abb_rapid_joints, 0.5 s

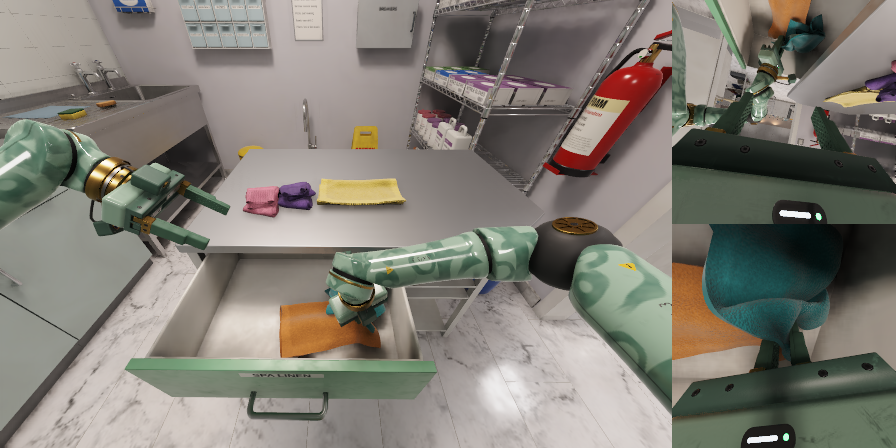R joints 98 16 -107 102 -143 100 36, 494 -62 713, 17 -17 -97, 40 -89 22, 15. L joints 81 63 -49 102 154 -91 -26, 519 211 978, 0 -82 -57, 100 0 -1, 79. Torso joints 180. Base. Head 0 40. Camera 226 0 1221, 77 0 -64, 0 -100 0
T_ROB_R: MoveAbsJ [98.2,16.1,-106.7,102.0,-142.8,99.7,35.5], vmax, fine, tool0;
T_ROB_R: g_MoveTo 14.5;
T_ROB_L: MoveAbsJ [80.5,62.6,-48.7,101.9,153.9,-91.1,-26.5], vmax, fine, tool0;
T_ROB_L: g_MoveTo 79.2;
Set_torso [180.0];
Set_base [0.0,0.0,0.0];
Set_head [0.0,39.9];

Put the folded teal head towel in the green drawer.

T_ROB_R: MoveAbsJ [99.1,15.8,-106.6,102.2,-142.6,100.6,35.7], vmax, fine, tool0;
T_ROB_R: g_MoveTo 8.5;
Set_base [0.2,0.0,0.0];
